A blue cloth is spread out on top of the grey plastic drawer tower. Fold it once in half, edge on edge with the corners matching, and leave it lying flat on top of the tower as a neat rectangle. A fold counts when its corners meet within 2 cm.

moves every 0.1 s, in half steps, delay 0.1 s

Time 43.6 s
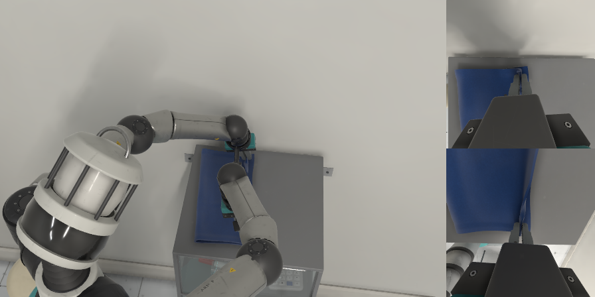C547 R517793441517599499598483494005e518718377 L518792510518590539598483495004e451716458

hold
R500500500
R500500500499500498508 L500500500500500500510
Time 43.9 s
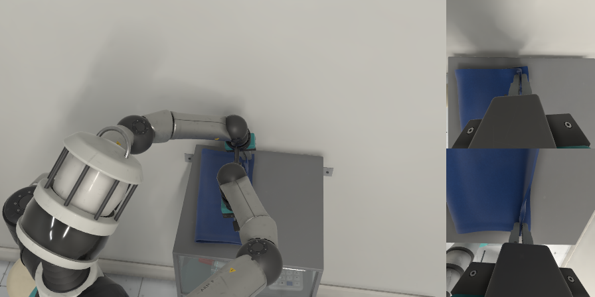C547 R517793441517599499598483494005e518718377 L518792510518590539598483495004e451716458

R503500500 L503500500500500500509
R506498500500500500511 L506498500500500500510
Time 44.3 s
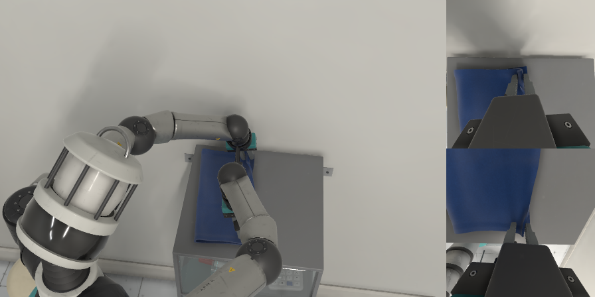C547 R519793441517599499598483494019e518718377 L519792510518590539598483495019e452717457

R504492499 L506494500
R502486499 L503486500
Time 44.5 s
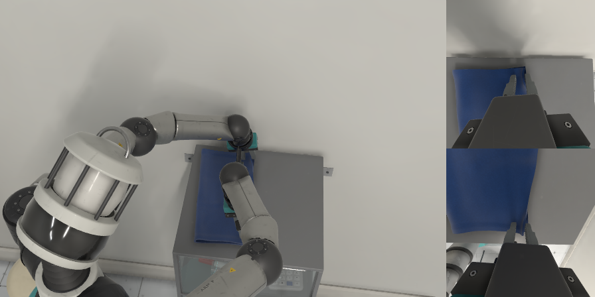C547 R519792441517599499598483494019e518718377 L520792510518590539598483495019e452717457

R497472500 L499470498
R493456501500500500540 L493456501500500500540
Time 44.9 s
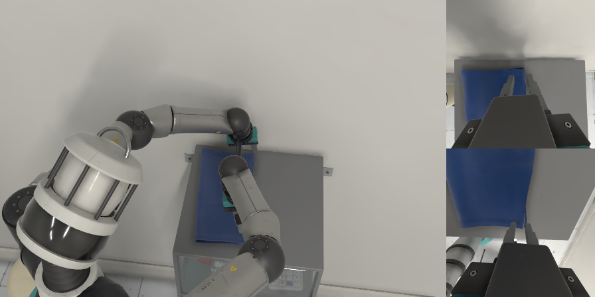C547 R518785441517599499598483495025e519715377 L519784510518590539598483495033e450713458

R466432501 L467430502
R459434502 L460434503
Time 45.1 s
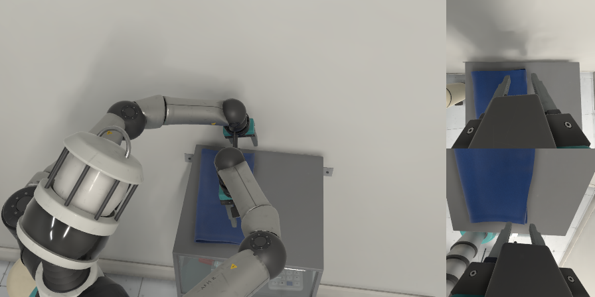C547 R515777441517599499598483494043e519711377 L516777511518590540598483494051e446708461

R457442503 L457442503e449452515
R460454503 L459452502
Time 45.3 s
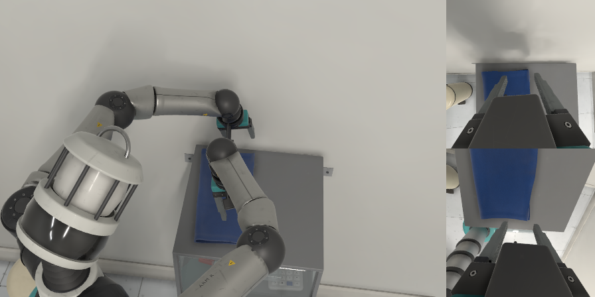C547 R509769442517599499598483494061e518705378 L510768511518590540598482494060e438700464

R469466501 L469464501
R479478500 L479478503
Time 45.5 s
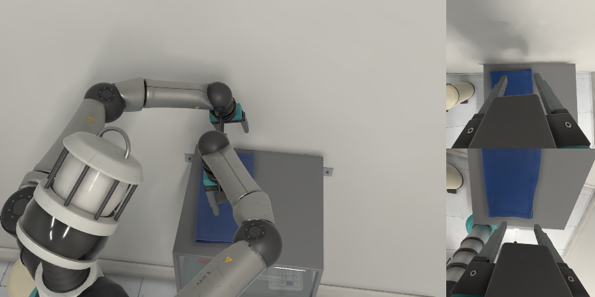C547 R506765442517599499598483494061e517703378 L507764511518590539598482495060e434697465

R487490501 L489490502501500502500
hold
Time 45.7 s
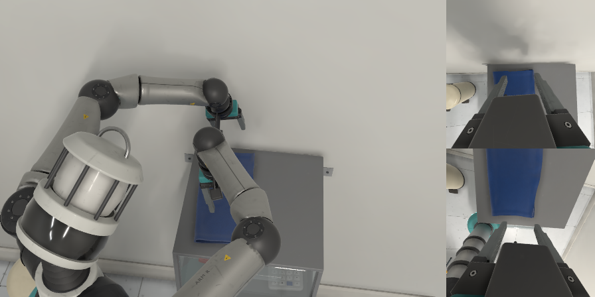C547 R504764442517599499598483494061e516702379 L505763511518590539598482495060e433696465

hold
hold
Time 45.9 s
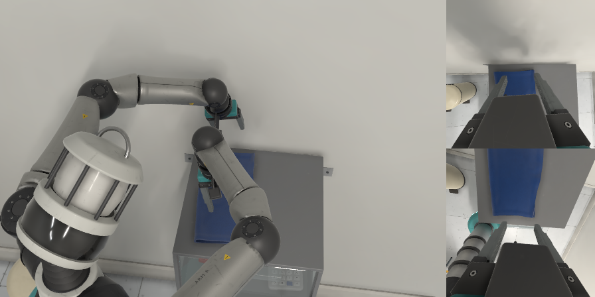C547 R504764442517599499598483495061e516702379 L505763511518590540598483494060e432696465

hold
hold
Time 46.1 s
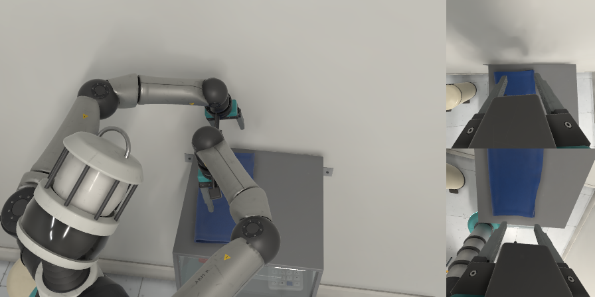C547 R504764442517599499598483495061e516702379 L505763511518590540598483494060e432696465

hold
hold
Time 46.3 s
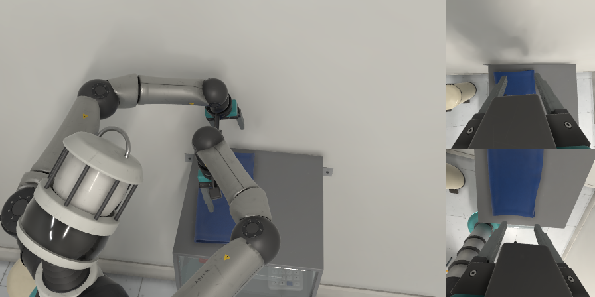C547 R504764442517599499598483495061e516702379 L505763511518590540598483494060e432696465

hold
hold
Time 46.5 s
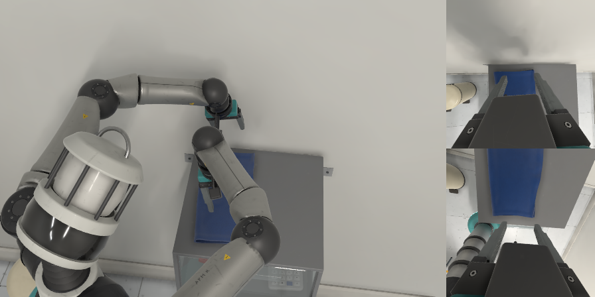C547 R504764442517599499598483495061e516702379 L505763511518590540598483494060e432696465

done
